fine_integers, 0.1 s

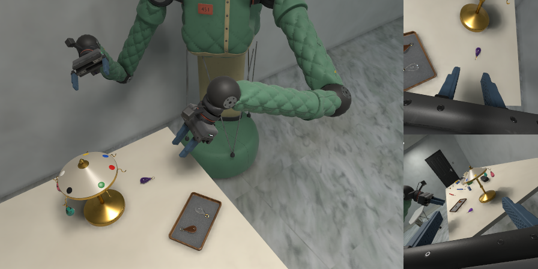R 611 -387 200, 91 41 -7, 37 -87 -32, 110. L 843 -34 143, 28 -57 -78, -82 -56 12, 40. Camera 1415 132 789, -69 -12 -71, -14 99 -4
61086,-38743,19988,-19919,-949,-17274,11000,84285,-3365,14326,23517,-11722,7420,3972

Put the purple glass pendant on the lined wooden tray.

61098,-38735,19976,-19914,-971,-17284,11000,85199,-7810,12417,24280,-12226,6770,3972
